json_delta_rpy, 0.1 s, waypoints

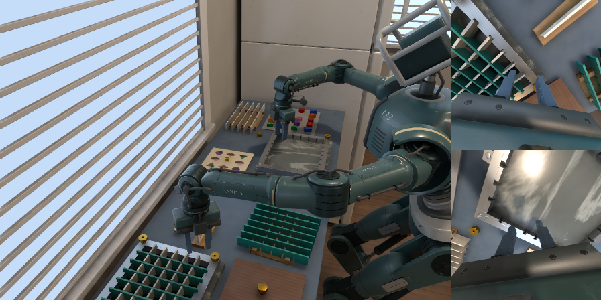R 466 -199 80, 0 0 -100, -69 72 0, 40. L 545 471 79, 0 0 -100, -80 -60 0, 40. Base. Camera 234 1137 799, 28 -81 -51, -95 -32 -1

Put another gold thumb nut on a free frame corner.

{"right": {"position": {"x": -0.1, "y": 0.1, "z": 0.0}}, "left": {"position": {"x": 0.1, "y": -0.7, "z": 0.0}, "rotation": {"roll": 0.1, "pitch": 0.0, "yaw": -0.2}}, "base": {"forward": 46.8, "left": -42.2, "turn_left": 0.0}}
